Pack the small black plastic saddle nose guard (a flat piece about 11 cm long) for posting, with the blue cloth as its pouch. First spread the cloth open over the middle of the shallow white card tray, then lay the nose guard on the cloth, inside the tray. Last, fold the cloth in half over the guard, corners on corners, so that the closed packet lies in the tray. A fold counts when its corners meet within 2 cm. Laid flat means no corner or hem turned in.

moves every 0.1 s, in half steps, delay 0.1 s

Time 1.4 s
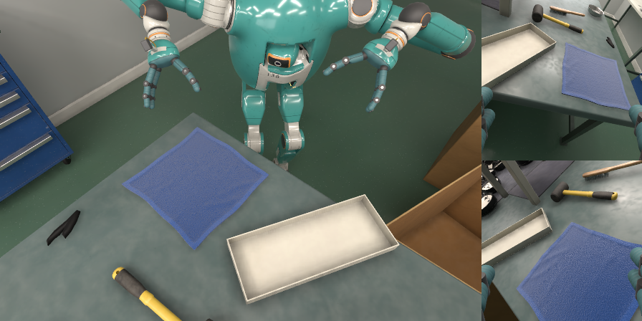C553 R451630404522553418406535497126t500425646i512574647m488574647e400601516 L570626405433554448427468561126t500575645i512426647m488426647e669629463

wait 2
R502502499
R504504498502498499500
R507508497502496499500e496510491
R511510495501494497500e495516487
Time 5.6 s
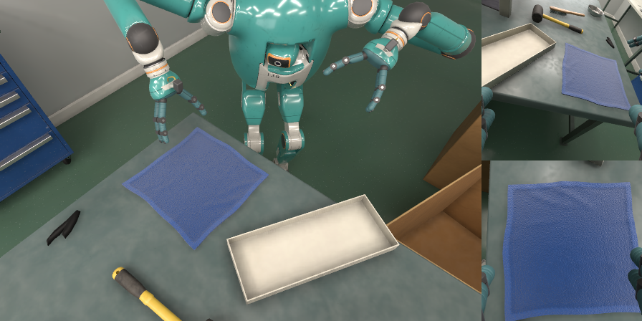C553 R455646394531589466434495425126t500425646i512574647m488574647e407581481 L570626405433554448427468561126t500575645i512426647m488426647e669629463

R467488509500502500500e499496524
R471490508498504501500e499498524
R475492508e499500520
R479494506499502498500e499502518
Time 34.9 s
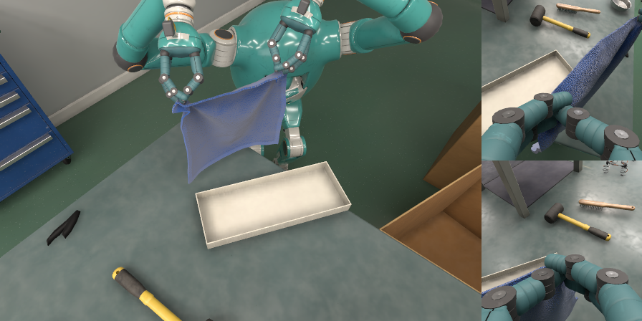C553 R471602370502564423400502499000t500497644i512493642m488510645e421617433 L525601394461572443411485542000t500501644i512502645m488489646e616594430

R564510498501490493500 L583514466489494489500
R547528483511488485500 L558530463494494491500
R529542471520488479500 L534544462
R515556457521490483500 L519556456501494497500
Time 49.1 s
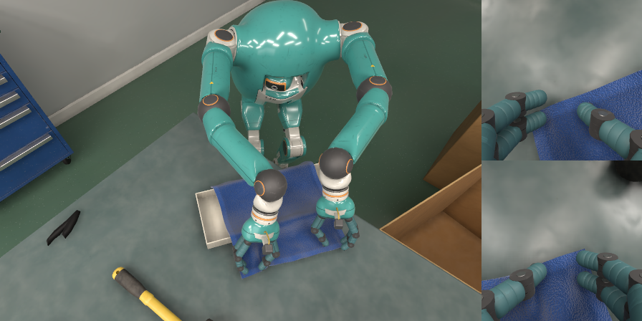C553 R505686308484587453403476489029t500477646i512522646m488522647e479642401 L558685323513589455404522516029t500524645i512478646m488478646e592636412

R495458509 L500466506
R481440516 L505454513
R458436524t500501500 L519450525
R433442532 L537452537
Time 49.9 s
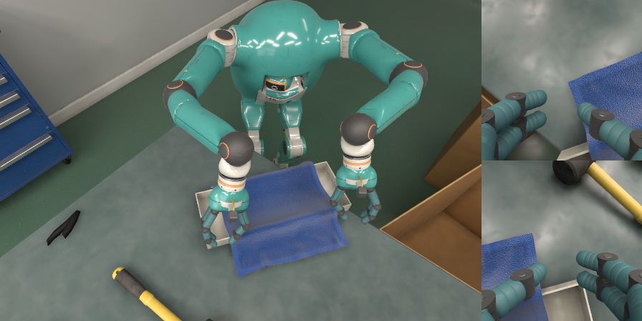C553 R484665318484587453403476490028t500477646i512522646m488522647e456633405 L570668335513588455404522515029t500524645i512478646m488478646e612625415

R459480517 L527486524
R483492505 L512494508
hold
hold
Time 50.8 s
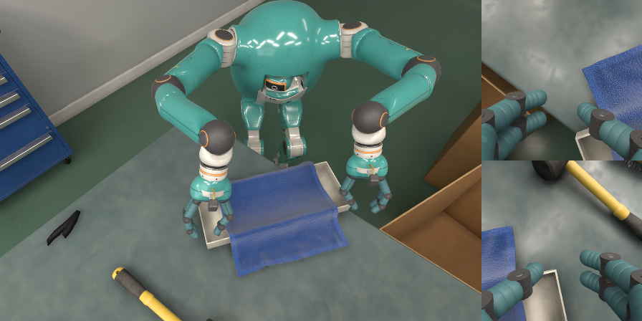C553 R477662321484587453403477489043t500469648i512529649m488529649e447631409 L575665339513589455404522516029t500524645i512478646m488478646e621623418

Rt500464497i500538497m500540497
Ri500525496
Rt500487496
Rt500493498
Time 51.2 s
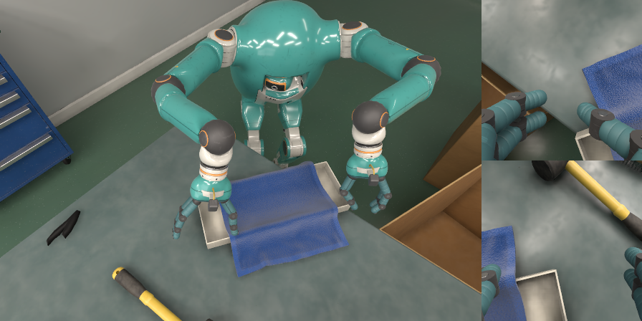C553 R477662321484587453403477490125t500429647i512571648m488572648e447631409 L575665339513589455404522516029t500524645i512478646m488478646e621623418

hold
Rt500499500
R488502503500502500500t500510500i500492500m500492500
R464504506499506498500t500513500i500488500m500488500
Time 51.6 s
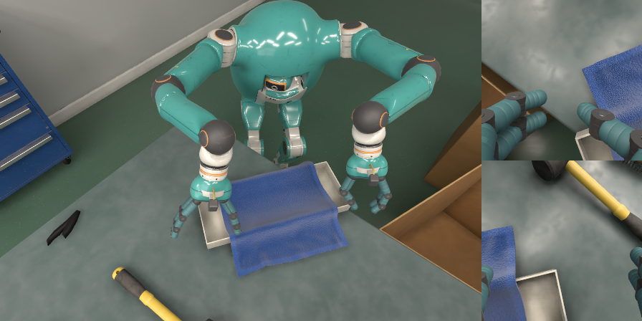C553 R477662321484587453403477490126t500424645i512573647m488574647e447631409 L575665339513589455404522516029t500524645i512478646m488478646e621623418

R435508509497512499500
R412512512497516499500t500509499i500491499m500490499
R400514515498518496500t500507500i500490499m500490499
R396514516498518496500t500507500i500490500m500489500
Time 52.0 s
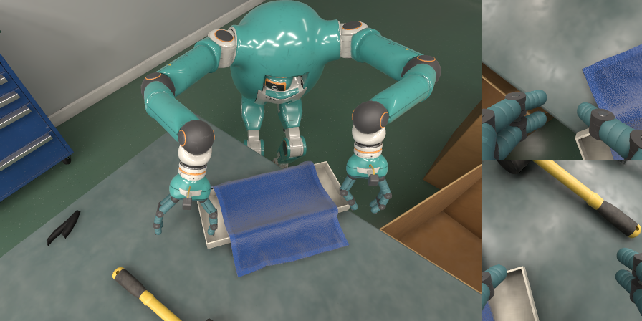C553 R458664324480586454402478501101t500440645i512558647m488558647e436633415 L575665339513589455404522516029t500524645i512478646m488478646e621623418

R396514516498518496500t500506500i500489500m500488500
R398516514498518496500t500507500i500488498m500488498
R398516514497520497500t500507500i500489495m500488494
R398514516497520497500t500508500i500488489m500488488
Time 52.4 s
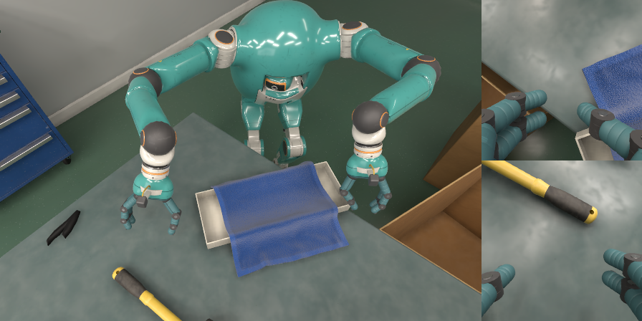C553 R436667327476586456403481515079t500448646i512544645m488543645e426634422 L575665339513589455404522516029t500524645i512478646m488478646e621623418

R396514516498518496500t500508499i500488486m500489486
R396514516498518496500t500509495i500495493m500496493
R398514516499520498500t500509492i500496494m500497495
R398514514497520499500t500509489i500499497
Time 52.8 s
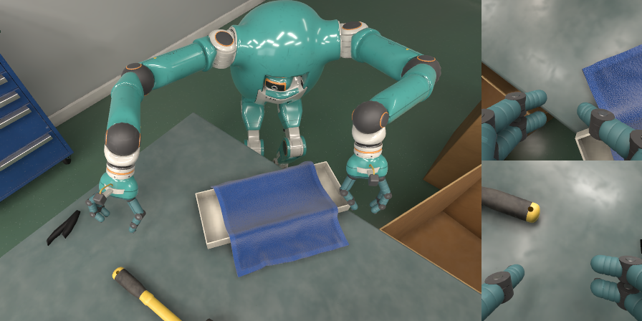C553 R413670330472586458406484530058t500458642i512533634m488533633e421635428 L575665339513589455404522516029t500524645i512478646m488478646e621623418

R396516514497518497500t500505493
R396516516497518497500t500503495
R398514516498520496500t500502496
R398514514498520496500t500503498i500499500m500499499
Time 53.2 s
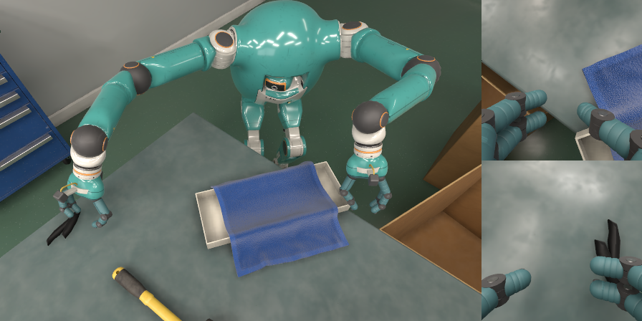C553 R393673333469586461410486541051t500464634i512532631m488532631e419635430 L575665339513589455404522516029t500524645i512478646m488478646e621623418

R409514511497516499500t500504501i500496499m500496499
R428512510497512499500t500501499i500501500m500501500
R454506508499508498500t500500498i500501500m500501500
R480502504500504500500
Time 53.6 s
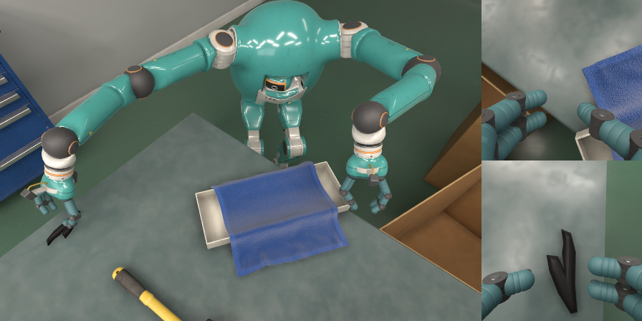C553 R374676336467587463415489551046t500467632i512531630m488530631e421636427 L575665339513589455404522516029t500524645i512478646m488478646e621623418

Rt500500498
hold
hold
R500520496500498500500
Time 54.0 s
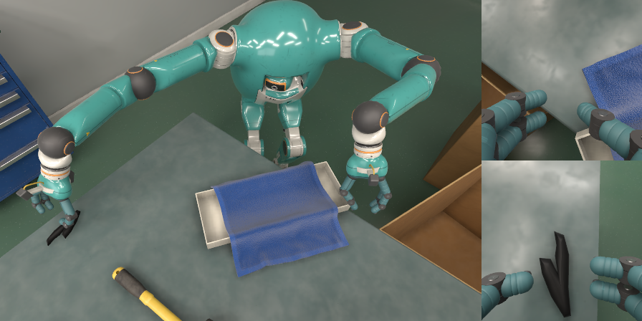C553 R373676336466587463415489552048t500467630i512532631m488532631e422636426 L575665339513589455404522516029t500524645i512478646m488478646e621623418

R501542491500496500500
R501552491500496500500
R500550494
R499538498500498500500
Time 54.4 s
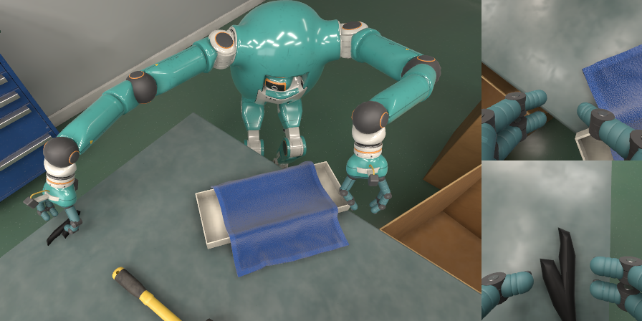C553 R373685335467587463414489550048t500467630i512532631m488532631e423640425 L575665339513589455404522516029t500524645i512478646m488478646e621623418

R500524500
R500512500
hold
hold
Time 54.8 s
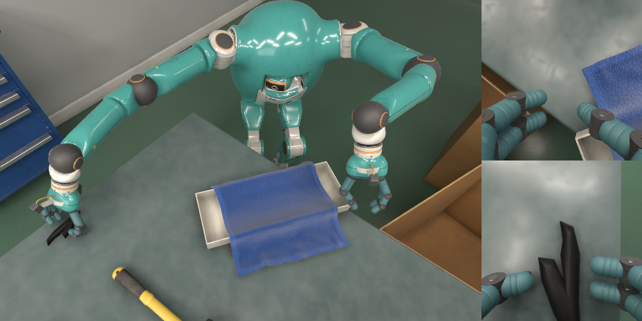C553 R373690335467587463414489549048t500467630i512532631m488532631e422643425 L575665339513589455404522516029t500524645i512478646m488478646e621623418

hold
R500500500
R500506500
R500510500
R500510500
R500508500
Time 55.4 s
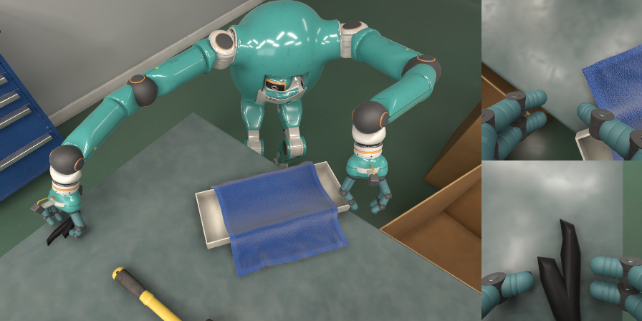C553 R373691335467587463414489549048t500467630i512532631m488532631e422643425 L575665339513589455404522516029t500524645i512478646m488478646e621623418

R500510500
R500500500
hold
hold
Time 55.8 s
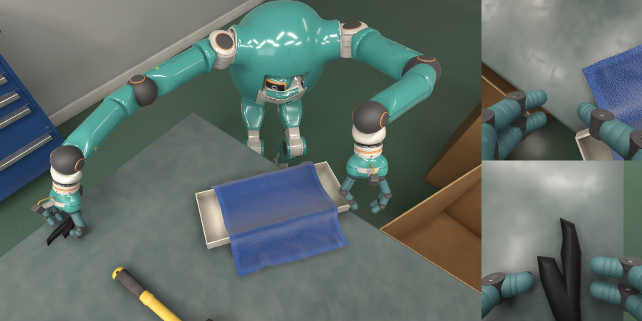C553 R373691335467587463414489549048t500467629i512532631m488532630e422643425 L575665339513589455404522516029t500524645i512478646m488478646e621623418

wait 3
Rt500504500i500495500m500495500
hold
Ri500495500m500495500
Rt500506500i500495500m500495500
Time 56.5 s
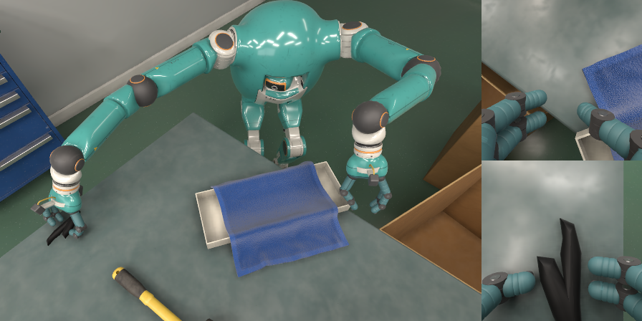C553 R373691335467587463414489549043t500469630i512529631m488529630e422643425 L575665339513589455404522516029t500524645i512478646m488478646e621623418

Ri500495500m500495500
Ri500495500m500495500
Rt500503500i500495500m500495500
Rt500497500i500495500m500500501
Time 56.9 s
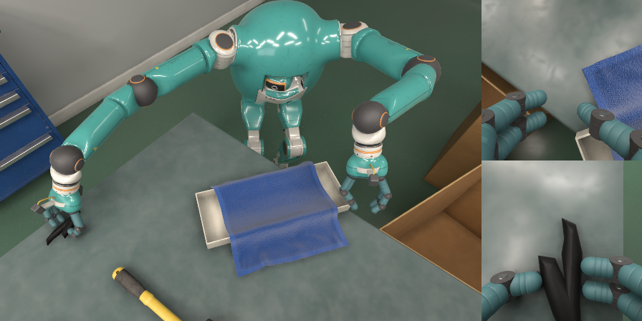C553 R373691335467587463414489549032t500475630i512523631m488524630e422643425 L575665339513589455404522516029t500524645i512478646m488478646e621623418

Ri500495500m500501500
Ri500495500
Ri500495500
Ri500495500
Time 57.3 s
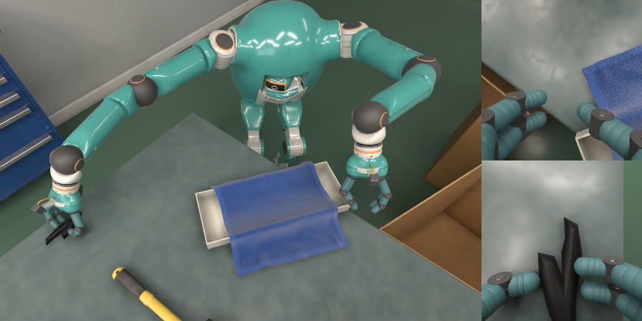C553 R373691335467587463414489549032t500472630i512517631m488524630e422643425 L575665339513589455404522516029t500524645i512478646m488478646e621623418

Rt500505499i500499499m500499500
Rm500498500
hold
hold
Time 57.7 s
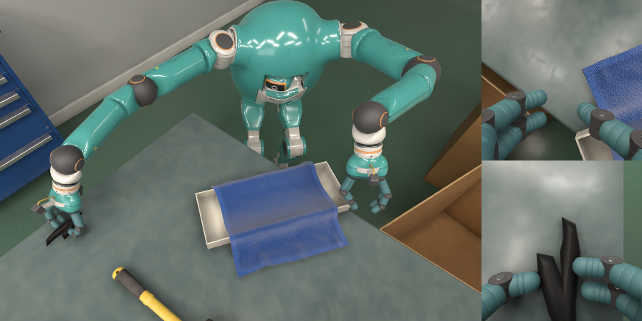C553 R373691335467587462414489549030t500474630i512518631m488523630e422643425 L575665339513589455404522516029t500524645i512478646m488478646e621623418

R507500508
R518500517
R528498527
R537498532500500500500
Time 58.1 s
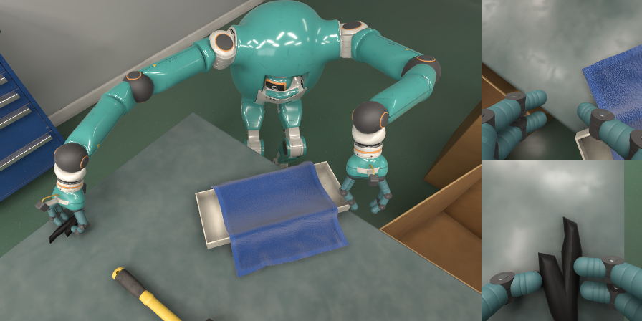C553 R376691337467587463414489549029t500474630i512518630m488523630e419643429 L575665339513589455404522516029t500524645i512478646m488478646e621623418

R538500536
R540500535i500497499m500498499
R540500535
R540500535
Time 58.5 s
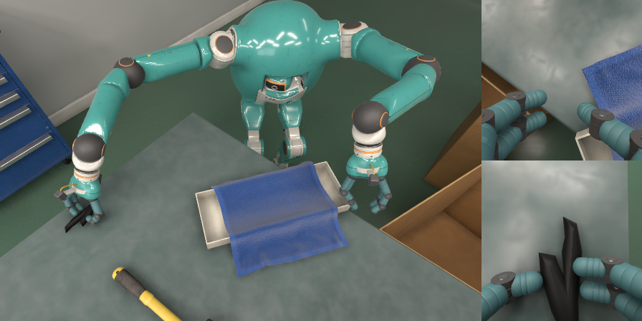C553 R384691345467586462414488550028t500475630i512517630m488523630e410639441 L575665339513589455404522516029t500524645i512478646m488478646e621623418

R538500536500500500500t500502499
R538500534t500503499
R538500534i500499500m500499500
R538500534t500502500
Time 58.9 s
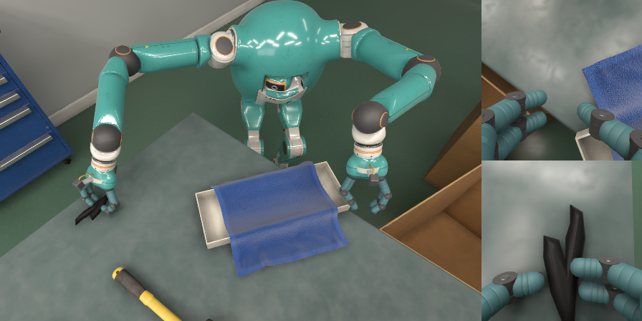C553 R393691353466586462414488550025t500477629i512515629m488522630e407633449 L575665339513589455404522516029t500524645i512478646m488478646e621623418

R531500528t500505501i500496501m500496501
R517500515
Rt500505501i500496501m500496501
Rt500504500i500496500m500495500
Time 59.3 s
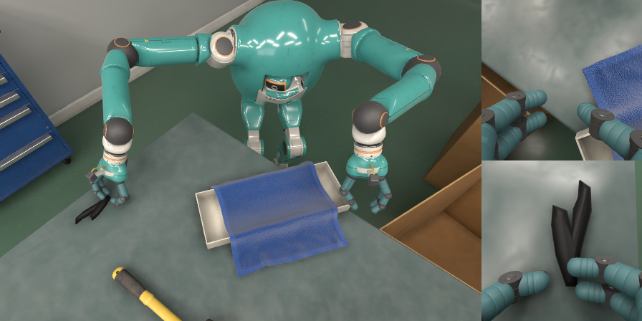C553 R398691358467586462414489550016t500482630i512512630m488518631e406630453 L575665339513589455404522516029t500524645i512478646m488478646e621623418

R500500500t500504500i500496501m500501500
Rt500504500i500496501m500501500
Rt500504500i500496501
Rt500495500i500512500m500502500
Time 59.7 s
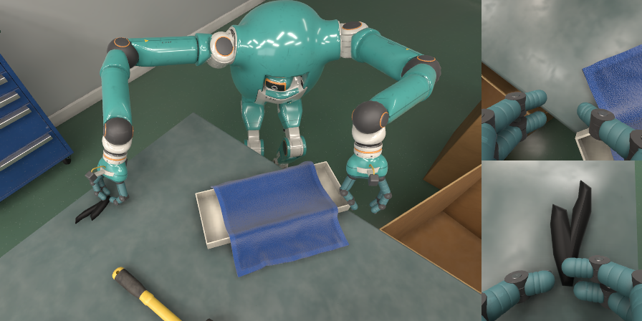C553 R398691358467586462414489550009t500486630i512507631m488518631e406630453 L575665339513589455404522516029t500524645i512478646m488478646e621623418

Rt500485501i500524499m500510500
Rt500480501i500527499m500514500
Ri500525498
Ri500509500
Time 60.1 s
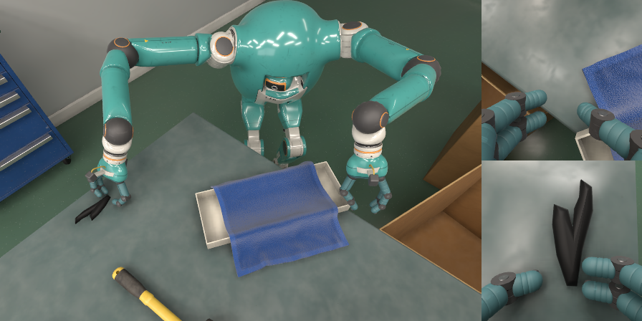C553 R398691358467586462414489550039t500472631i512529630m488527631e406630453 L575665339513589455404522516029t500524645i512478646m488478646e621623418

Ri500501501
hold
Rt500500499i500497501
hold
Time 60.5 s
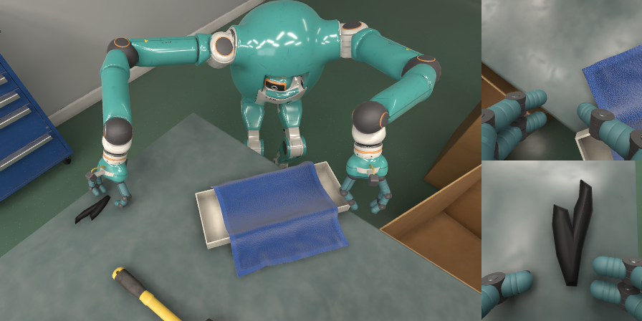C553 R398691358467586462414489550049t500466631i512533631m488532631e406630453 L575665339513589455404522515029t500524645i512478646m488478646e621623418

hold
R500488500
R500474500
R502464504501500497500
R504460509507500495500
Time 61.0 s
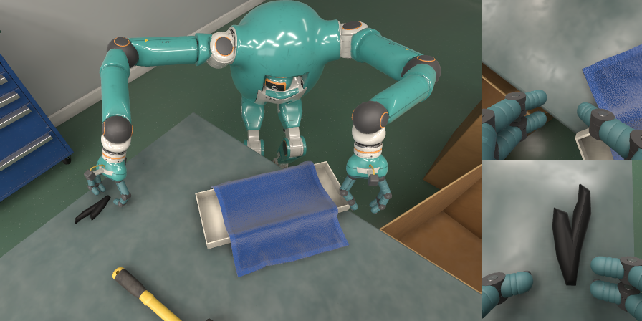C553 R398687358467587462414489550049t500467630i512532631m488532631e406629454 L575665339513589455404522516029t500524645i512478646m488478646e621623418

R505466511516502487500
R504476509524502479500
R505482511526502474500
R505482513526502474500
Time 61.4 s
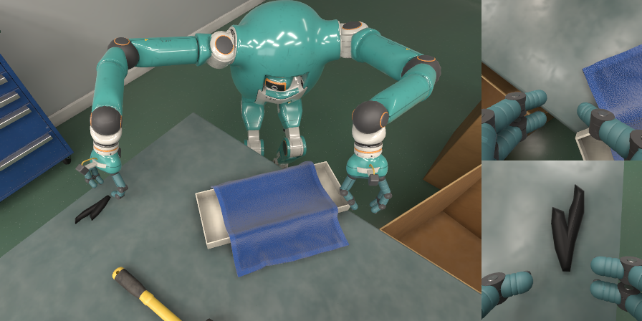C553 R399681361477594475413492549049t500467630i512532631m488532631e407631449 L575665339513589455404522516029t500524645i512478646m488478646e621623418

R506482515527500476500
R508484514527500476500
R507488512522502480500
R506490510517500484500
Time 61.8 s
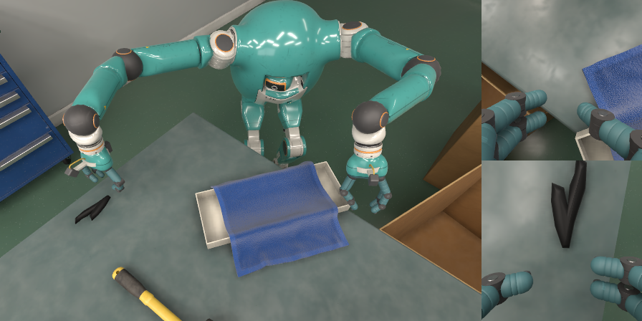C553 R401677364493599492413498549049t500467630i512532631m488532631e411633442 L575665339513589455404522516029t500524645i512478646m488478646e621623418

R502494506510500492500
hold
hold
hold
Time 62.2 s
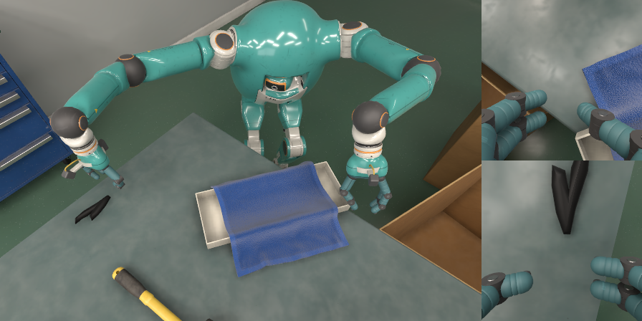C553 R402676365500600500413500550049t500467630i512532631m488532631e413634437 L575665339513589455404522515029t500524645i512478646m488478646e621623418

hold
R489506489497508503500
R478510477496516506500
R468514463493524509500
R460516456492530512500
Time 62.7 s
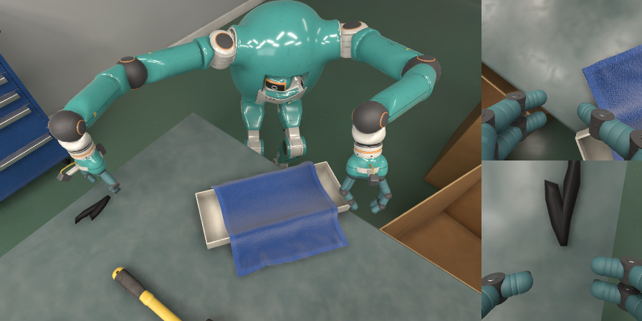C553 R398677362497600498418499557049t500467630i512532631m488532631e414635435 L575665339513589455404522515029t500524645i512478646m488478646e621623418

R462516459494526511500
R473512470495520509500
R485506484496510506500
hold
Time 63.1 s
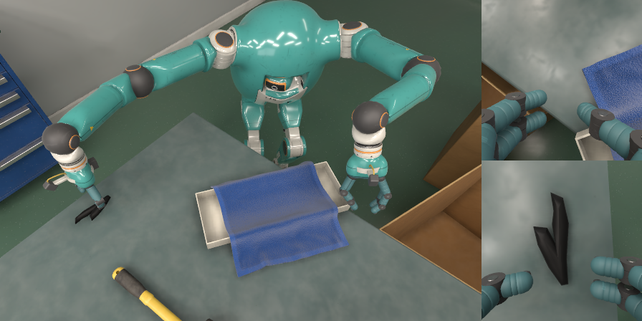C553 R391680354489599494429496570049t500467630i512532631m488532631e421636427 L575665339513589455404522516029t500524645i512478646m488478646e621623418

hold
hold
R500508494500502500500
R497518486
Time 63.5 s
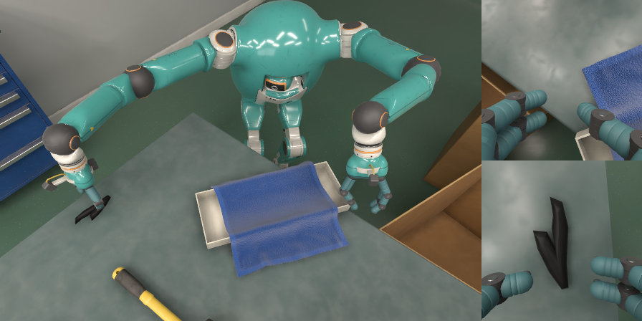C553 R391680354489599494429496570049t500467630i512532631m488532631e421636427 L575665339513589455404522515029t500524645i512478646m488478646e621623418

R494526481500502500500
R492532481499502503500
R494532485
R496528491
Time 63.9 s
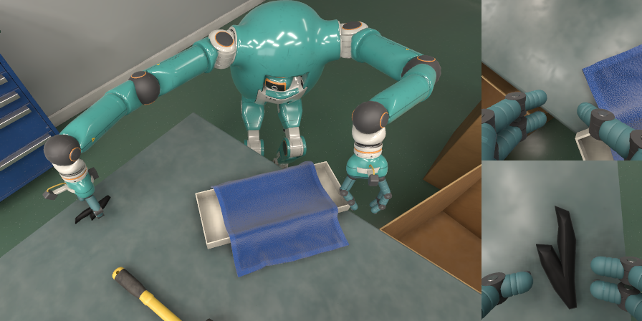C553 R390686350488599494430496572049t500467630i512532631m488532631e426638422 L575665339513589455404522516029t500524645i512478646m488478646e621623418

R498522494
R497516497
R499508498
hold
